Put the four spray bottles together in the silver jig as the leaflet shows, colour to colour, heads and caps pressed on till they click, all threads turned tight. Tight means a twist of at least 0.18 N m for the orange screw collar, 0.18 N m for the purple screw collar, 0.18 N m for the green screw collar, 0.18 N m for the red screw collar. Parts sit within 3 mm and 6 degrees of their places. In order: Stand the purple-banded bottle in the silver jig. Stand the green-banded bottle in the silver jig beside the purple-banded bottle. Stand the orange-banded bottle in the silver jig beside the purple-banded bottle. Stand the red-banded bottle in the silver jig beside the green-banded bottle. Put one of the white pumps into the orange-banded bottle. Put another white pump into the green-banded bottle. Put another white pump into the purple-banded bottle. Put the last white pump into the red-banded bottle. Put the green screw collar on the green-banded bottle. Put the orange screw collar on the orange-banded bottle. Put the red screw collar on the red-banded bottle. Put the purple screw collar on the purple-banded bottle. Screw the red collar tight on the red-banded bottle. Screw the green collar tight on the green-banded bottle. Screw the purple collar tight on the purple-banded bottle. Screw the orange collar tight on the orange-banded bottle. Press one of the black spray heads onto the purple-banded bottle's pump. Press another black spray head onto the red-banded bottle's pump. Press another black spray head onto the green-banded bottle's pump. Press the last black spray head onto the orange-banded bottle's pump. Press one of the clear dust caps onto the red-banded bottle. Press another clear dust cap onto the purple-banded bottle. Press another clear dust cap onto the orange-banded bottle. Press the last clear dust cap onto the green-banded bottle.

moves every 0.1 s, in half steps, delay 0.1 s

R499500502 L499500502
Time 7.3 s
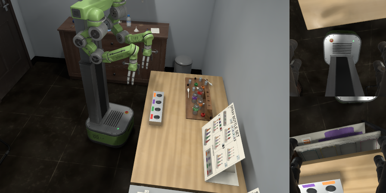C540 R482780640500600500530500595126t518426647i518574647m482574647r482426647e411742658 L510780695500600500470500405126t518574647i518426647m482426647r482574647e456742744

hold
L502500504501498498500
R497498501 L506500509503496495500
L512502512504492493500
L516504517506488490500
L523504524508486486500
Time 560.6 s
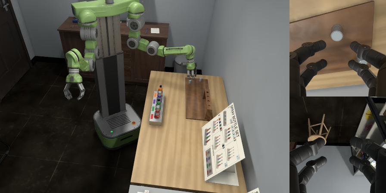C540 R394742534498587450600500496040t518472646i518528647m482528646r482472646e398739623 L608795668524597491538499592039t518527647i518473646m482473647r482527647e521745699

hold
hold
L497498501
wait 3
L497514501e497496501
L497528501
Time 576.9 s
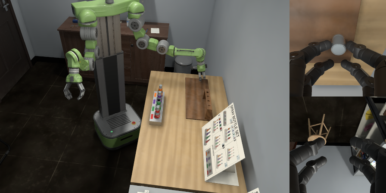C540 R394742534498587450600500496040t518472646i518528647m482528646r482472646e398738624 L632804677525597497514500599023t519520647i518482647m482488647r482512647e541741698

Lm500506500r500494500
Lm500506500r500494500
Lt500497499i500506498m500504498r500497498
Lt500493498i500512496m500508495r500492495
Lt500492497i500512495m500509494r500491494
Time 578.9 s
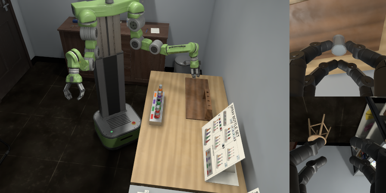C540 R394742534498587450600500496040t518472646i518528647m482528646r482472646e398738624 L608780651525596490539499592018t519519646i518485646m482495645r482506645e525738691

L422466421501524503500
L421468418502526501500
L421470418500526500500
L421472418499524502500
L423476419499524502500
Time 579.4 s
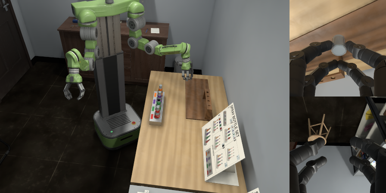C540 R394742534498587450600500496040t518472646i518528647m482528646r482472646e398738624 L587772628523596485559498581018t519519646i518485646m482495645r482506645e517735685

L423480419499526502500
L421482418499526502500
L421484418500526500500
L420486420500526500500
L420490420498524499500
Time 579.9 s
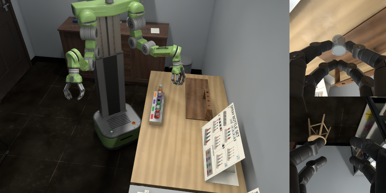C540 R394742534498587450600500496040t518472646i518528647m482528646r482472646e398738624 L565767606519596481577498564018t519519646i518485646m482495645r482506645e511732677

L421494418497524501500
L423496419499526502500
L423496419500526500500
L423500419498524499500
L425504423497524501500
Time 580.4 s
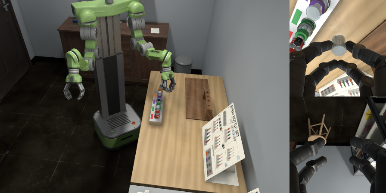C540 R394742534498587450600500496040t518472646i518528647m482528646r482472646e398738624 L543767582515596477589497545018t519519646i518485646m482495645r482506645e506729665

L435504434497522501500
L448502447498518499500
L464500466500512500500
L479500480499506502500
L491500492497502501500
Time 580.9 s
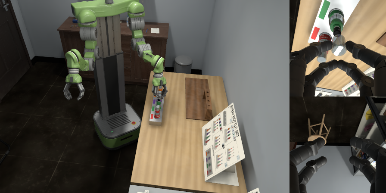C540 R393742534498587450600500496040t518472646i518528647m482528646r482472646e398738624 L530768569511596476595497532018t519519646i518485646m482495645r482506645e502726656

hold
hold
hold
hold
hold
L504498505
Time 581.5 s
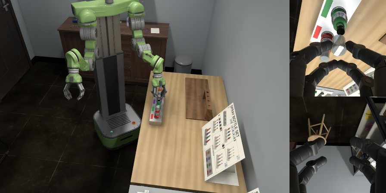C540 R394742534498587450600500496040t518472646i518528647m482528646r482472646e398738624 L530768568511596475595497531018t519519646i518485646m482495645r482506645e502727656

hold
hold
hold
L501508510t500482493i500523490m500522488r500478488
L502516515t500473487i500535481m500533478r500467478
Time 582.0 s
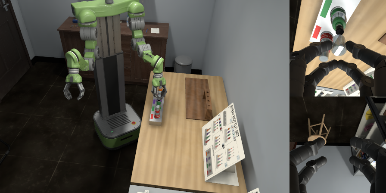C540 R394742534498587450600500496040t518472646i518528647m482528646r482472646e398738624 L531769569511596475595497532018t519518646i518485646m482495645r482506645e502727657

L502522515t500472486i500537479m500534476r500466477
L502524508i500538478r500466476
L501526506m500534476
L501526503
L499524502
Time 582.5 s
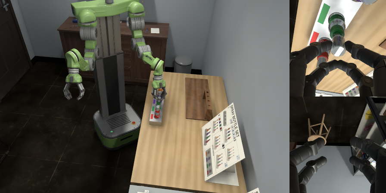C540 R394742534498587450600500496040t518472646i518528647m482528646r482472646e398738624 L531776571511596475595497532016t519517646i518485646m482496645r482505645e502731659

L499518502
L500516504
L500520504
L501524506
L501528506
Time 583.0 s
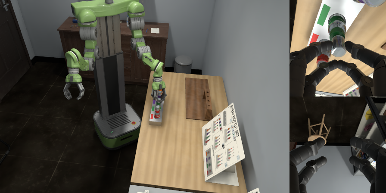C540 R393742534498587450600499496040t518472646i518528647m482528646r482472646e398738624 L531777571511596474595497532016t519517646i518485646m482496645r482505645e502732659

L501532503
L500532504
L501526506
L502512504
L502504504
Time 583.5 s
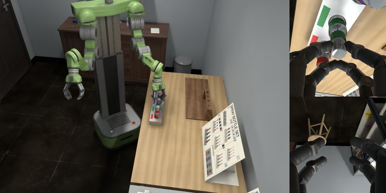C540 R393742534498587450600499496040t518472646i518528647m482528646r482472646e398738623 L531779571511596475595497532015t519517646i518486645m482496645r482505645e502733659

L502496504
hold
L501498503
L500498504
hold
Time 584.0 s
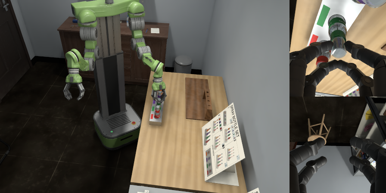C540 R394742534498587450600500496040t518472646i518528647m482528646r482472646e398738624 L531778571511596475595497532015t519517646i518486645m482496645r482505645e502733659

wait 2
Lt500480491i500529485m500527483r500473484
Lt500493497i500511496m500510495r500490495
Lt500501500i500500501m500499500r500501500
Lt500501500i500499500m500499500
Lt500501500i500498500m500499500r500501500
Lt500501500m500499500r500501500
Lt500505500i500495500m500493500r500507500
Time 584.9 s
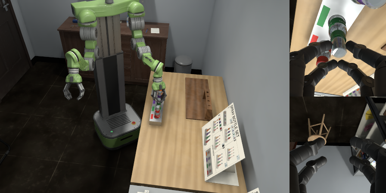C540 R394742534498587450600500496040t518472646i518528647m482528646r482472646e398738624 L531778571511596475595497532021t519520646i518483646m482493646r482508646e502733659

Lt500511500i500488500m500483500r500517500
Lt500509501i500490501m500483501r500517501
Lt500504501i500495501m500487501
L501496503t500498500
L501488503
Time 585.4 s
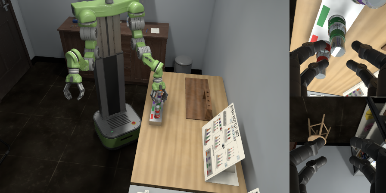C540 R394742534498587450600500496040t518472646i518528647m482528646r482472646e398738624 L531778571511596475595497532040t519529647i518473647m482476647r482525646e502733660

L501478503
L501458503r500501500
L501438503
L501418503
L501408503
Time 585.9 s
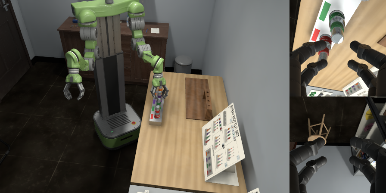C540 R394742534498587450600500496040t518472646i518528647m482528646r482472646e398738624 L531765571511596475595497531038t519527646i518474647m482474647r482526647e502726658

L501414503
L501428503
L501450503
L501470503
L501486503
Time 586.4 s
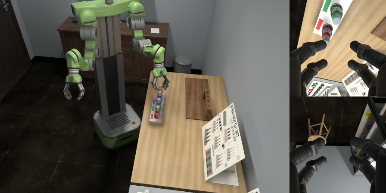C540 R394742534498587450600500496040t518472646i518528647m482528646r482472646e398738624 L531748571511596475595497531038t519527646i518474647m482474647r482526647e503716656

hold
hold
hold
hold
hold
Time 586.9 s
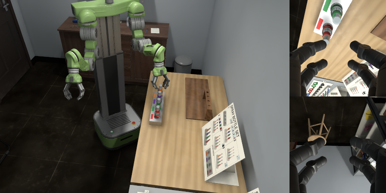C540 R394742534498587450600500496040t518472646i518528647m482528646r482472646e398738624 L531748571511596475595497532038t519527646i518474647m482474647r482526647e503716656

hold
hold
hold
hold
hold
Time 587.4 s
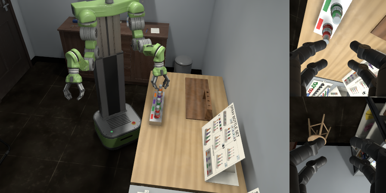C540 R394742534498587450600500496040t518472646i518528647m482528646r482472646e398738624 L531748571511596475595497532038t519527646i518474647m482474647r482526647e503716656

done
